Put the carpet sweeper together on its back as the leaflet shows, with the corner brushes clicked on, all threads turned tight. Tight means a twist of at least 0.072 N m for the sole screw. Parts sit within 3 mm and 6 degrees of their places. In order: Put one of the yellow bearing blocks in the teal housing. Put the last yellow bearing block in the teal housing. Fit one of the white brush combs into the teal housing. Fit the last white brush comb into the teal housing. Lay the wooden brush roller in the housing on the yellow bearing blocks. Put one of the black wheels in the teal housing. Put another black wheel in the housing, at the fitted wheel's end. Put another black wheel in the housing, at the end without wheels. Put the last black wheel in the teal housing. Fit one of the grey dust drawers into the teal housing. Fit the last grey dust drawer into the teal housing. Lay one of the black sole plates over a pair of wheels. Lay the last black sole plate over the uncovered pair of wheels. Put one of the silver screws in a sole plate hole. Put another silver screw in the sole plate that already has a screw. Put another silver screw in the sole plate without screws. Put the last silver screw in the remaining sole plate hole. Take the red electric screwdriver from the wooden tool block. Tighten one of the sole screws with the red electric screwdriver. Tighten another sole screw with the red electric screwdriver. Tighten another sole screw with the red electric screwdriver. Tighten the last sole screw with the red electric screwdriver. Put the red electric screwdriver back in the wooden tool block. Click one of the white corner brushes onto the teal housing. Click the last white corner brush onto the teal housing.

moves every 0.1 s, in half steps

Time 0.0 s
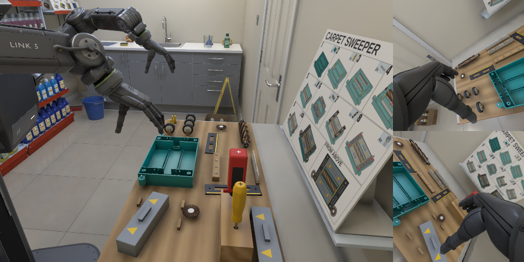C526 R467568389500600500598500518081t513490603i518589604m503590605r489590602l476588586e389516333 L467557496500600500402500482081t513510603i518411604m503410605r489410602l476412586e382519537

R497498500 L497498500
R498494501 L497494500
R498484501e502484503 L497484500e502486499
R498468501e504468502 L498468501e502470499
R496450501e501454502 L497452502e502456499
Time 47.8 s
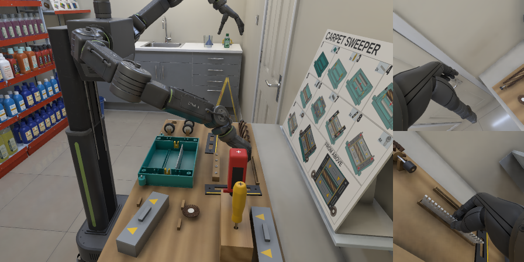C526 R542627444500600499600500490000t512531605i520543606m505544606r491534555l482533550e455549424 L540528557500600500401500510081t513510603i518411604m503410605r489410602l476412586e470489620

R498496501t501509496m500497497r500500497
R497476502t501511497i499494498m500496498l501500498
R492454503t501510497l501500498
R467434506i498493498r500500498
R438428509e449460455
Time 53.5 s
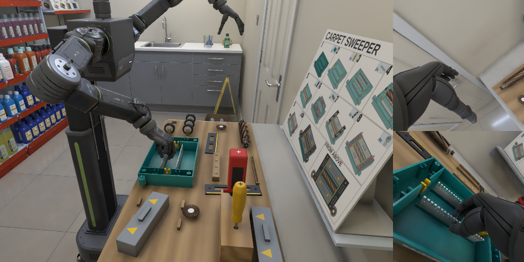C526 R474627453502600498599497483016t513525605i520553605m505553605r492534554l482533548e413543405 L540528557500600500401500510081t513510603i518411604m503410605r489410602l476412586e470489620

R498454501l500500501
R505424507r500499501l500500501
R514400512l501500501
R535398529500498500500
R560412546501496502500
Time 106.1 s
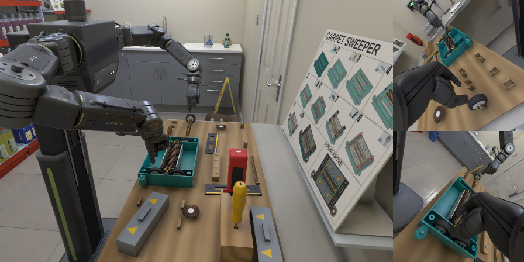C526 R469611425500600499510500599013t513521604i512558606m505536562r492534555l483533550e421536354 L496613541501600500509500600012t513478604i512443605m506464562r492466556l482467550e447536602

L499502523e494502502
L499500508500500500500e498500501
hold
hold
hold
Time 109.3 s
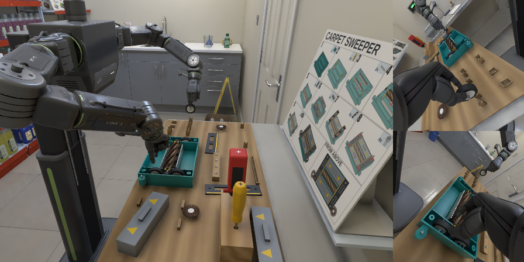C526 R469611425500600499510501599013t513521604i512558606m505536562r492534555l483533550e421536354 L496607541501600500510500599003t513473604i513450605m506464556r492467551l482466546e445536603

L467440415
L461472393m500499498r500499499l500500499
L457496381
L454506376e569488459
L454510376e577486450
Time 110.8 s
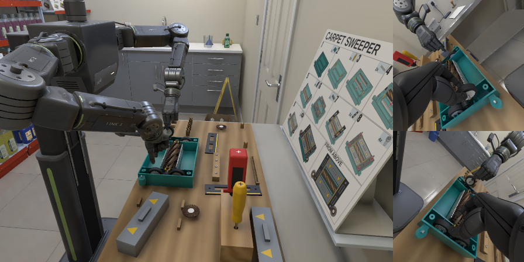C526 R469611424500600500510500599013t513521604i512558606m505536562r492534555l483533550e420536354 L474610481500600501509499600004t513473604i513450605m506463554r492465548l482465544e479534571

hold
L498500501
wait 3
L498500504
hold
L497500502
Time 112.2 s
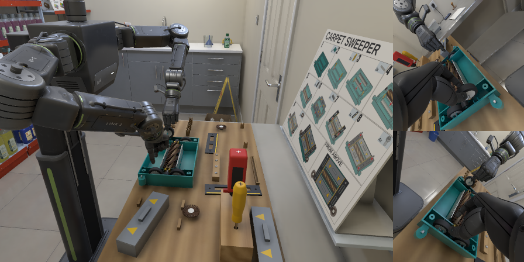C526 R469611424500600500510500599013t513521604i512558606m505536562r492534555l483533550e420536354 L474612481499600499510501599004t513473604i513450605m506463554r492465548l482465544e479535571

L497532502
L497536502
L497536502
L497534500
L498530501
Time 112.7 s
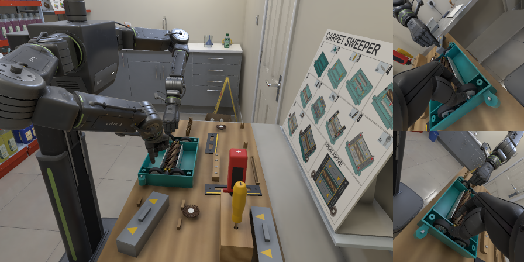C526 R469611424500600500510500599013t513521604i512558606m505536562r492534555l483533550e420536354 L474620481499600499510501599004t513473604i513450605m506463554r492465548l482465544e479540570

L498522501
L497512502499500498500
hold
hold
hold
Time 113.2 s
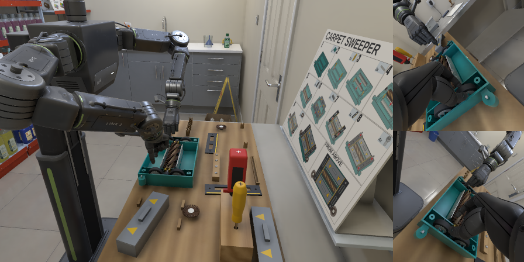C526 R469611424500600500510500599013t513521604i512558606m505536562r492534555l483533550e420536354 L474622481500600499510501599004t513473604i513450605m506463554r492465548l482465544e479542570

L498500501
Rt500497501i500504501m500500504
Rt500487502i501514502m499504519
Rt500476500i504523500m498523536
Rt500473498i507525498m499544538
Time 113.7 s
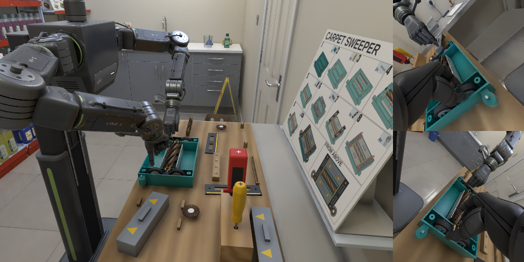C526 R469611424500600500510500599043t512505606i515576607m504546591r492534555l483533550e420536354 L474622481500600499510501599004t513473604i513450605m506463554r492465548l482465544e479543570

Rt500480497i506518497m500545523
Rm502534507
hold
hold
Rm500502500 Lt499494498
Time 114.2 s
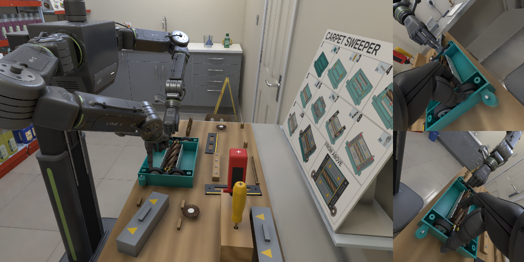C526 R469611424500600500510500599081t512490603i520589604m506589605r492534555l483533550e420536354 L474622481500600499510501599004t513473604i513450605m506463554r492465548l482465544e479543570

hold
R497498500500502500500t500507501i500498501m500497500 Lt500495499i501506498
R497500490500514500500t500513501i500492501m500491500 Lt500498500i500502500
R499500474500530500500t500516501i500488501m500488500 Lt501500500i500499500
R496502453500552500500t500513500i500488500m500488500 Lt501502500i500499500
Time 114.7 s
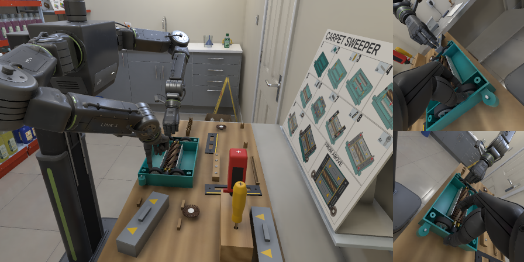C526 R469611421500600500522500598063t513504604i519579606m505580605r492534555l483533550e417536354 L474622481500600499510501599004t512473604i513450606m506463554r492465548l482465544e479542570

R497504436500570500500t500513500i500490500m500488500 Lt501503500i500498500
R497504426500582500500t500514500i500489500m500488500 Lt500504500i499497500
R498504421500588500500t500508500i500489500m500488500 L497496502t500505500i499495500
R497504419500590500500t500505500i500489500m500488500 L498476504t500506500i499494500
R498504418500590500500t500503500i500495500m500495500 L499452506t501506501
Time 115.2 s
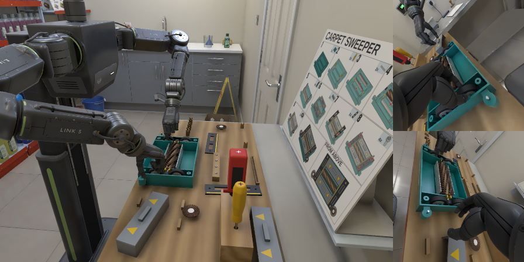C526 R468612404499600500576500565032t512517604i519562606m505561605r492534555l483533550e397537352 L474620482500600499510501599011t512478604i512445605m506463554r492465548l482465544e479542570

R499504420500590500500i500494500m500495500 L500426514t501503501i500496500m500500501r500500501l500500501
R499504420499592498500t500503500 L501412529t500499500i500499500m500502503r500501504l500501503e483428532
R498504418499592498500i500497499m500497499l500500499 L503416552501500502500t500498500m500501506e467426550
R497504419497590500500t500501500i500499500m500499500l499500500e472502505 L503432574i500501500m499501506r500500502l500502504e448446569
R498504425497584500500t500503500i500498500m500498500e490498503 L504470585r500500502e438478576
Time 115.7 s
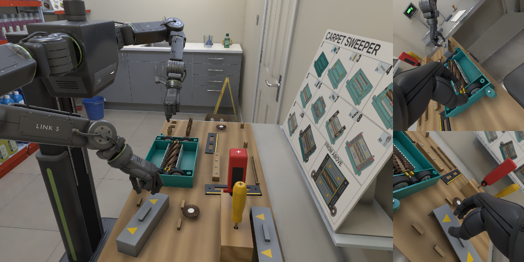C526 R468614386499600501600501502025t512520605i519558605m505558605r492534555l482533550e384538354 L475603491500600499510501599012t513478604i513443605m505464560r492466552l482467548e474529580

R499502432497578500500t501507498i500496499m500496499r500500498l500500498e502496499 L504506585m499499503l501501502e439512570
R500502448497560500500t500501500i501500500m500500501r499500500l501500500 L505534563m500500502l501500501e457534547
R501502463497542500500t500498500m500501500r500500501 L501544536503500500500m500499502r500500502l501500501e482538523
R501500480497522500500i500502501l500500501 L500534514l500500501
hold
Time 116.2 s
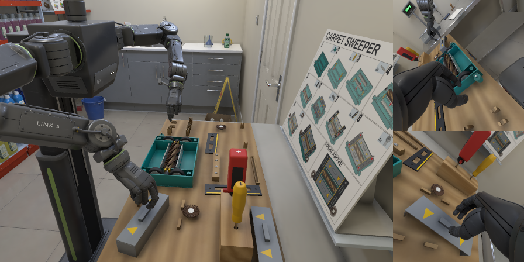C526 R468614377500600500594500466024t513521604i520558606m505557605r492534556l482533550e384537354 L476609501499600500510500599012t513478604i513443605m505463562r492466555l482467550e465533589

R498500497500502500500
hold
R497498502
R498500504
R498512504
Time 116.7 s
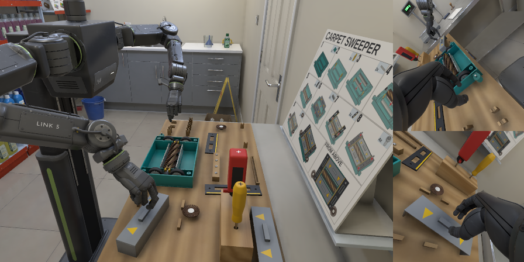C526 R468614377500600500594500466024t513521604i520557606m505557605r492534556l482533550e385537354 L476609501500600500510500599012t513478604i513443605m505463563r492466555l482467550e465534589

R498526501497500500500
R498534501
R500536503e536496492
R497530502e531494495
R497522502
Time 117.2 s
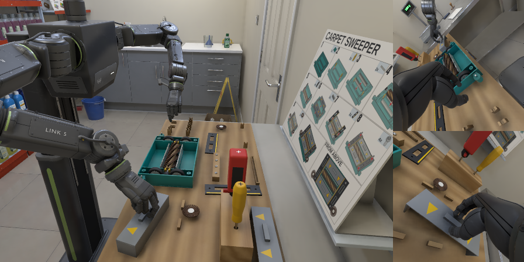C526 R468622376500600499594500466024t513521604i520557606m505557605r492534556l482533550e390537353 L476609501500600500510500599012t513478604i513443605m505463563r492466555l482467550e465533589

hold
R498504501
hold
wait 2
Rt500505500i501494500m500495500
hold
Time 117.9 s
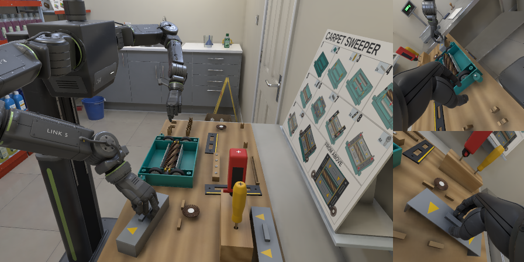C526 R468622377500600499594499466023t513521604i520557606m505556605r492534556l482533550e391537353 L476610501500600500510500599012t513478604i513443605m505463563r492466555l482467550e465533589

Ri500494500
Rt500504500i500493499m500495500
Rt500503500i500494499m500495500
Rt500503500i500494499m500495500
Rt500504500i499500500m500500499
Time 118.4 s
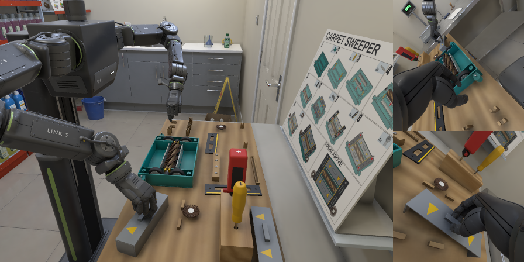C526 R468622377500600499594500466010t512527605i520550606m505550605r492534556l482533550e391537353 L476609501500600500510500599012t513478604i513443605m505463563r492466555l482467550e465533589

Rt500503500m500501500
Rt500504499i499497499m500497499r500500499
Rt501507497i499494498m500494498r500500498l500501498
Rt501511496i499492497m499492497r500500497l501500498
Rl501500498
R496488501i499494498r500500498l501500498
R496466501r500500498
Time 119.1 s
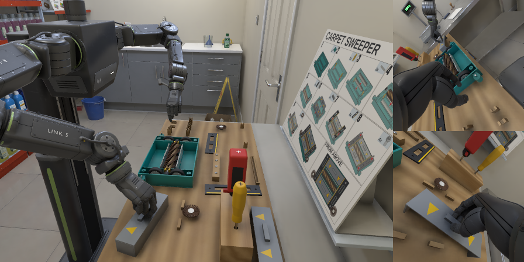C526 R468622377500600499594500466008t512528604i520548605m505548605r492534553l483533547e391537353 L476610501499600500510500599012t513478604i513443605m505463563r492466555l482467550e465533589

R497434507500492500500m500495498r500500498l500500498
R498404518500478500500
R497400537500456500500r499500498l500500498
R496420557500432500500
R495448569500414500500r500500498l500501498
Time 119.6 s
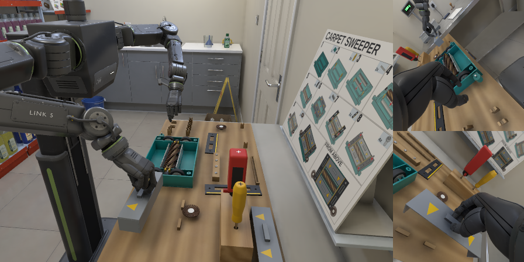C526 R468605382500600499599500488008t512528604i520548605m505548605r492534550l482533545e381533355 L476609501500600500510500599012t513478604i513443605m505463563r492466555l482467550e465533589

R497472576502406499500
R497486576503406500500
R497492576503406500500r500501499l500501499
R497494576502404499500
R497494578502404499500
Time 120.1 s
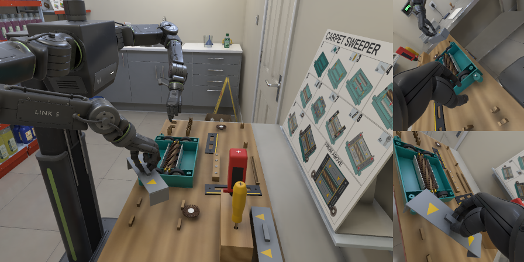C526 R467601398500600499583501556008t512528604i520548605m505548605r492534548l482535543e387531353 L476609501500600500510500599012t513478604i513443605m505463563r492466555l482467550e465533589

R497494578503404500500
R497494578503404500500r499501499
R497494578503404500500
R494494578501404502500
R494494578501406502500e612524509
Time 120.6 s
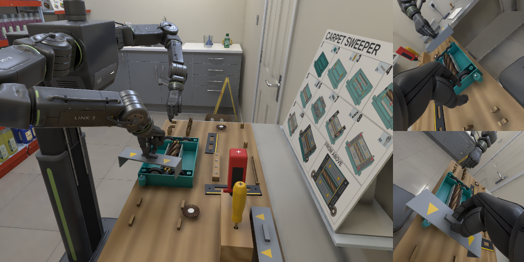C526 R467600415500600499524501597008t512528604i520548605m505548605r491535547l482535543e405537352 L476609501500600500510500599012t513478604i513443605m505463563r492466555l482467550e465533589

R495494577501406502500
R495494577500406500500
R495494577500406500500
R495494577500406500500
R495494577500406500500e628510564
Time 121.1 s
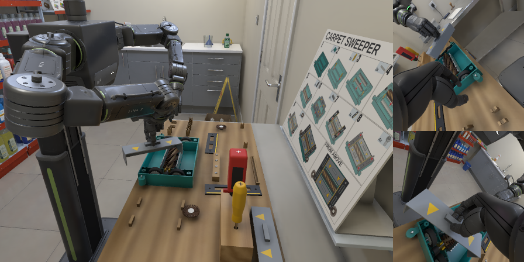C526 R467599432500600499453500588008t512528604i520548605m505548605r491535547l482535543e432542359 L476609501500600500510500599012t513478604i513443605m505463563r492466555l482467550e465533589

R494494578500406500500e633480577
R494494575500406500500e632450590
R493502573500408500500e628436608
R495514572500408500500e619434627 Le503498500
R495532562500422500500e596444626
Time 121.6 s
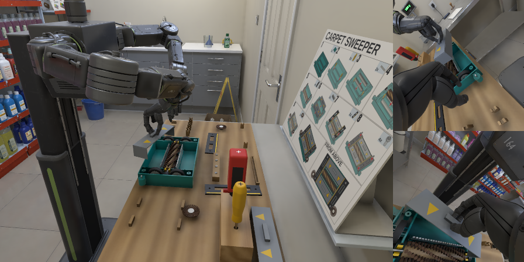C526 R466599449500600500406500534008t512528604i520548605m505548605r491535547l482535543e461533380 L476609501499600500510500599012t513478604i513443605m505463563r492466555l482467550e465533589

R496550542500446500500e566474600
R495548521500472500500e536492561
R497530507
hold
hold
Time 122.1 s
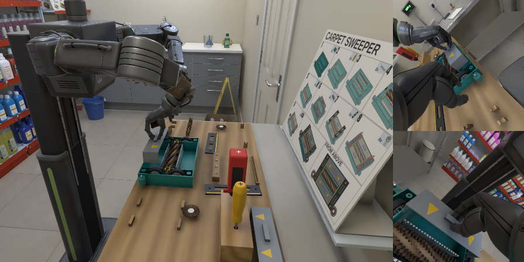C526 R466608454499600500401499510008t512528604i520548605m505548605r491535547l482535543e470530393 L476609502500600500510500599012t513478604i513443605m505463563r492466555l482467550e465534589

hold
R497498500
hold
hold
R498498497
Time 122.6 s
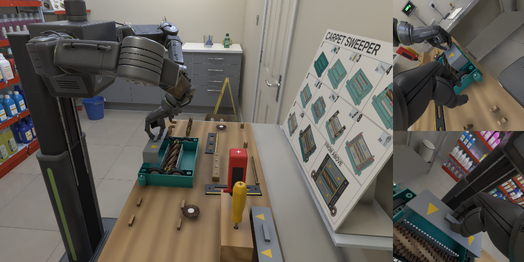C526 R466608454500600500401500510008t512528604i520548605m505548605r491535547l482535543e470530393 L476610502500600500510500599012t513478604i513443605m505463563r492466555l482467550e465534589

hold
hold
hold
R495498496502500499500
R494498495
R494500495
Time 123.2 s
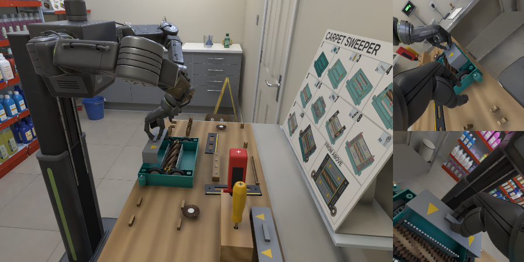C526 R465607454500600500401500510008t512528604i520548605m505548605r491535547l482535543e469530392 L476610502500600500510500599012t513478604i513443605m505463563r492466555l482467550e465534589

R495502496502500499500
R496514498
R497528500
R497540500
R499544498e506526513
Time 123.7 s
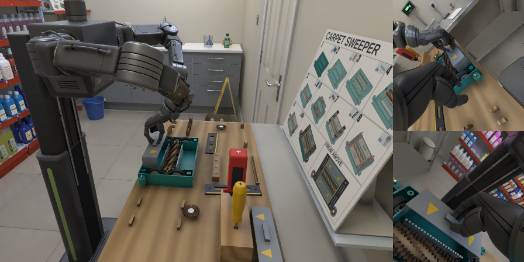C526 R465613453500600501401500510008t512528604i520548605m505548605r491535547l482535543e469532392 L476610502500600500510500599012t513478604i513443605m505463563r492466555l482467550e465534589

R499546498e505526511
R499542498e505522511
R497534500
R497524500
R497514500t500511497i499495499r500501500
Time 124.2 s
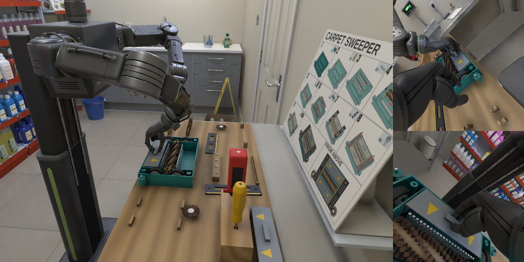C526 R465621453500600501401500510008t512528604i520548605m505548605r491535547l482535543e470537394 L476610502500600500510500599012t513478604i513443605m505463563r492466555l482467550e465534589

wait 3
Rt500508497i499497498m500496498
Rt500503499i500499499m500499499
Rt500499500i500501500m500501500
Ri500501500m500501500
Rt500498500i500502500m500502500
Rt500497500i500503500m500503500
Rt500494500i500508500m500506500r500499501l500500501
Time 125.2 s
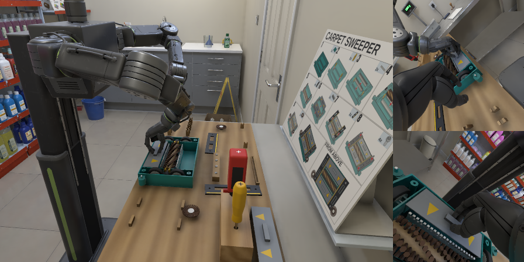C526 R465621453500600501401500510012t512526604i520550605m505551605r491536547l482535543e470538395 L476610502500600500510500599012t513478604i513443605m505463563r492466555l482467550e465534589

Rt500493500m500506500r500500503l501498502
Rt501493500i500507500r500498505l500498504
Rr500499503l500499503
Rl500500502
R499500498t500503500m500499500r500499504l501500504
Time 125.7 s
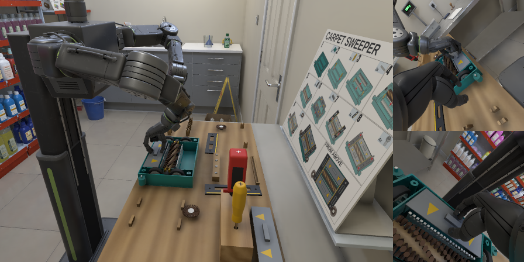C526 R465621453500600501401500510026t513518604i520558605m505556605r491534552l482533547e470538395 L476610502500600500510500599012t513478604i513443605m505463563r492466555l482467550e465534589

R500496497t500508499i500498500m500497499r500499503l501500502
R500478497t501513498i500495500m500495499r500500499l501500500
R499452498t501512497i499495499m500495498
R499418491500506500500t501509498i499495499m500497499l501500498e487450475
R499396478500516500500t499493502i500502500m500505501r500500502l500500502e473436455
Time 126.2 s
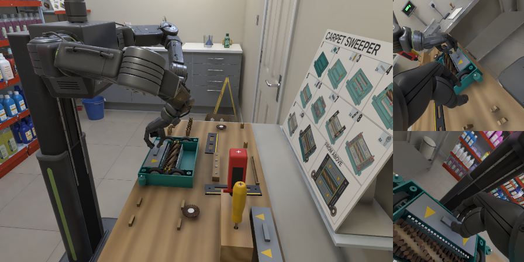C526 R466614453501600501401500511008t514532602i519553604m505551603r492534552l482533547e469534392 L476610502499600500510500599012t513478604i513443605m505463563r492466555l482467550e465534589

R502400447500538500500r500501503l500500501e445440419
R506424415500562500500i501504501e413460388
R510456390501582502500r500500502l500500501e387480374
R511486377500592503500e370500379
R511504374500596503500e364514395
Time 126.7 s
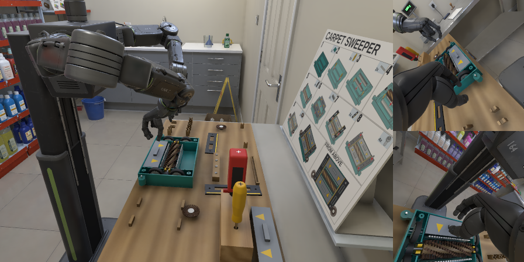C526 R467599435501600501417500555022t512523604i520557605m505557605r492534555l482533549e449525369 L476610501499600500510500599012t513478604i513443605m505463563r492466555l482467550e465534589

R511510374498596501500e354530408
R511510374498596501500
R511512374498594501500
R511510380498590501500
R510510390498584501500
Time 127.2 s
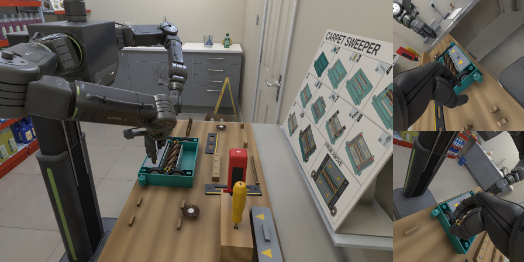C526 R470602407500600501475499597022t512522604i520557605m505557605r492534556l482533550e417532354 L476609501500600500510500599012t513478604i513443605m505463563r492466555l482467550e465534589

R508506414498566501500
R506504439497546500500
R502502469499526498500
hold
hold
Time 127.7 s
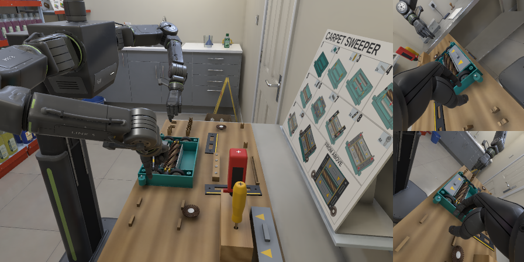C526 R471603394500600501509499600022t512522604i520557605m505557605r492534556l482533550e405535352 L476609501500600500510500599012t513478604i513443605m505463563r492466555l482467550e465534589

hold
hold
hold
R500498503
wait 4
B498497506
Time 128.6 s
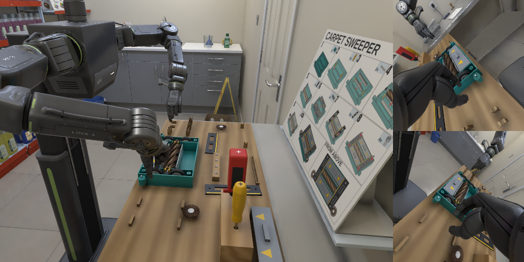C526 R472603394501600500509500600022t512522604i520557605m505557605r492534556l482533550e405535352 L476609501500600500510500599012t513478604i513443605m505463563r492466555l482467550e465534589

B495493516
B491488527
R494498499500500500500 B488483538
B485477548
B483473557
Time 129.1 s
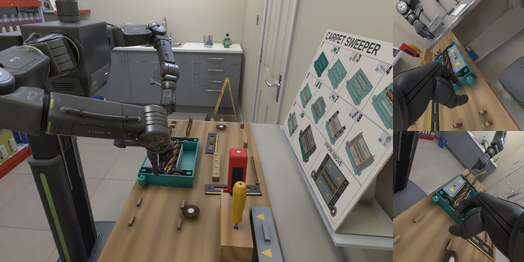C526 R475602398500600500498500600022t512522604i520557605m505557605r492534556l482533550e414535348 L468610504500600500499500600012t513478604i513443605m505463563r492466555l482467550e447534590

B481470565
B479467571
R500500500 B478465575
B477464578
B477463579
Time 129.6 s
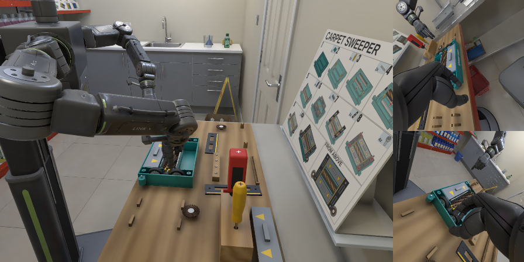C526 R483603406500600500471500596022t512522604i520557605m505557605r492534556l482533550e437535342 L447609507500600500472500596012t513478604i513443605m505463563r492466555l482467550e404534584

B477463578
B478465575
B479467571
B480469565
B482473558
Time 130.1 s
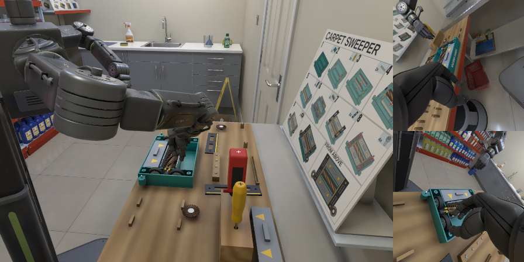C526 R489603416500600500446500584022t512522604i520557605m505557605r492534556l482533550e462535342 L427609503500600500447500585012t513478604i513443605m505463563r492466555l482467550e364534566

B485477550
B488482540
B491487529
B495492518
hold
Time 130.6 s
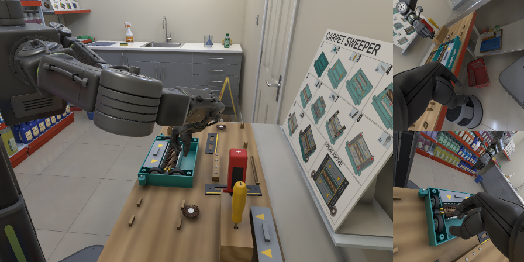C526 R491603421500600501435500576022t512522604i520557605m505557605r492534556l482533550e474535345 L417609500500600500436500577012t513478604i513443605m505463563r492466555l482467550e347534554

hold
hold
hold
hold
hold
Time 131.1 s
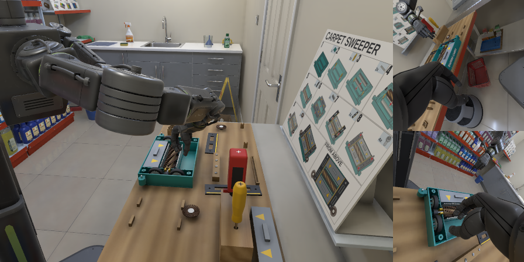C526 R491603422500600500435500576022t512522604i520557605m505557605r492534556l482533550e474535345 L417610500500600500436500577012t513478604i513443605m505463563r492466555l482467550e347534553

Rt500495501i499506502m500496498
Rt500486502i498517502m499486488
Rt500475500i497525500m499480472
Rt500473498i495522498m500485463
Ri496516497m501493474
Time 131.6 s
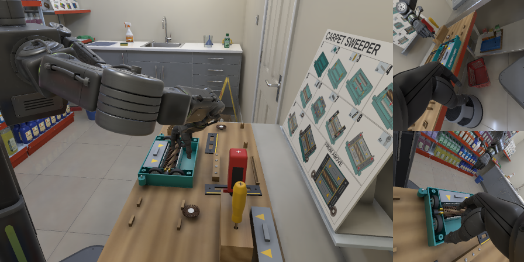C526 R491603422500600500435500576046t512500605i517581606m504537578r492534556l482533550e474535345 L417610500500600500436500577012t513478604i513443605m505463563r492466555l482467550e347534553

Rt501489498i496508498m501500486
Rm500500495
hold
R502496499t500503501i500497501
R519482496502504499500t500508501i500492501m500500499
